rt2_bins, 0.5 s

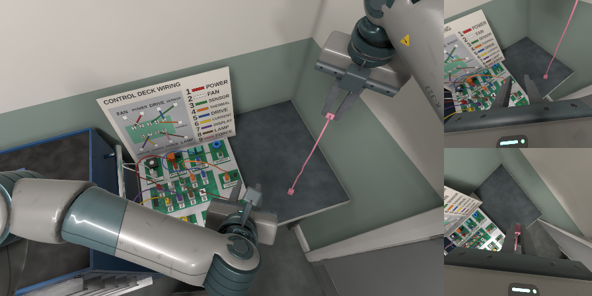R 636 -457 404, 11 -7 -99, -58 -82 -1, 15. L 525 -271 259, 69 -20 -70, -27 -96 1, 36. Base. Camera 335 -225 805, 49 2 -87, -4 -100 -5

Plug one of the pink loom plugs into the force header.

0 126 149 150 142 145 62 254 128 128 128 128 128 128 184 128 128 128
